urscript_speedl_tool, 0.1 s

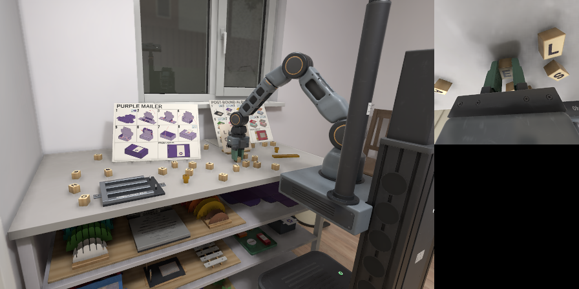R 110 355 1109, 0 100 -1, 88 1 47, 22. Base. Camera 1119, 1 26 97, 100 -3 0

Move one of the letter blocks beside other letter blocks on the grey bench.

speedl(in_tool([0.000, 0.000, 0.000, 0.00, 0.00, 0.00]), a=5)
rq_move(168)
set_base([0.000, 0.000, 0.00])
